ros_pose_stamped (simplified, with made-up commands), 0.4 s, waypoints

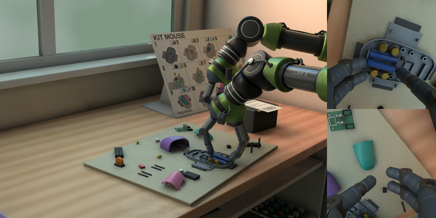R 467 -1 93, 1 0 -100, -60 -80 0, 15, tips 0 -16 145, 12 15 147, -12 15 146. L 376 137 37, 8 0 -100, 97 23 8, 42, tips 0 30 145, 12 -30 146, -12 -28 146. Base. Camera -137 1069 457, 58 -77 -29, -79 -61 3
right_pose: {position: {x: 0.4672, y: -0.0014, z: 0.0928}, orientation: {x: 0.949, y: -0.314, z: 0.003, w: 0.000}}
right_gripper: {position: 0.0147}
right_thumb: {thumb_x: 0.0000, thumb_y: -0.0164, thumb_z: 0.1455}
right_index: {index_x: 0.0115, index_y: 0.0152, index_z: 0.1468}
right_middle: {middle_x: -0.0115, middle_y: 0.0155, middle_z: 0.1464}
left_pose: {position: {x: 0.3758, y: 0.1374, z: 0.0368}, orientation: {x: 0.622, y: 0.782, z: 0.023, w: 0.032}}
left_gripper: {position: 0.0423}
left_thumb: {thumb_x: 0.0000, thumb_y: 0.0300, thumb_z: 0.1452}
left_index: {index_x: 0.0115, index_y: -0.0304, index_z: 0.1463}
left_middle: {middle_x: -0.0115, middle_y: -0.0284, middle_z: 0.1460}
base: {forward: 0.0000, left: 0.0000, turn_left: 0.000}

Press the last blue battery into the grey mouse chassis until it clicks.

right_pose: {position: {x: 0.4673, y: -0.0013, z: 0.0928}, orientation: {x: 0.949, y: -0.314, z: 0.003, w: 0.001}}
right_thumb: {thumb_x: 0.0000, thumb_y: -0.0160, thumb_z: 0.1454}
right_index: {index_x: 0.0115, index_y: 0.0151, index_z: 0.1460}
right_middle: {middle_x: -0.0115, middle_y: 0.0156, middle_z: 0.1464}
left_pose: {position: {x: 0.3720, y: 0.1373, z: 0.0466}, orientation: {x: 0.622, y: 0.783, z: 0.020, w: 0.026}}
left_gripper: {position: 0.0429}
left_thumb: {thumb_x: 0.0000, thumb_y: 0.0304, thumb_z: 0.1452}
left_index: {index_x: 0.0115, index_y: -0.0299, index_z: 0.1467}
left_middle: {middle_x: -0.0115, middle_y: -0.0291, middle_z: 0.1459}
base: {forward: 0.0001, left: -0.0002, turn_left: 0.000}
